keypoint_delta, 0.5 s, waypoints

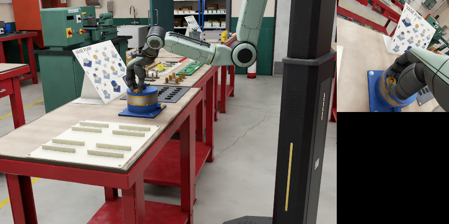R -145 372 1524, -3 100 5, -59 -5 81, 20, tips 16 37 148, 31 74 149, 7 77 150, -13 51 68. Base. Camera 490, -1 30 95, 100 2 0

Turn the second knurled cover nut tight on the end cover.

R501501501508501487491500511t500491500i499509500m500509500r500499503 B500500500
